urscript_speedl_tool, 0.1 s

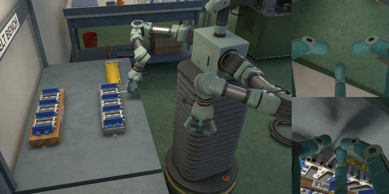R -105 895 1326, -33 94 -7, 18 0 -98, 10, tips 0 -25 147, 8 4 147, -5 4 146. L 221 750 803, 0 100 -1, 26 1 97, 36, tips 0 26 132, 23 -13 132, -22 -13 132. Base. Camera 942, -1 58 81, 100 1 0

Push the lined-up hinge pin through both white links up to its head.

speedl(in_tool([-0.104, 0.003, 0.040, 0.00, 0.00, 0.00]), a=5) # right
rq_move(235) # right
set_thumb([0.000, 0.000, 0.000]) # right
set_index([0.000, 0.000, 0.000]) # right
set_middle([0.000, 0.000, 0.000]) # right
speedl(in_tool([0.000, 0.000, 0.000, 0.00, 0.00, 0.00]), a=5) # left
rq_move(191) # left
set_thumb([0.000, 0.000, 0.000]) # left
set_index([0.000, 0.000, 0.000]) # left
set_middle([0.000, 0.000, 0.000]) # left
set_base([0.000, 0.000, 0.00])
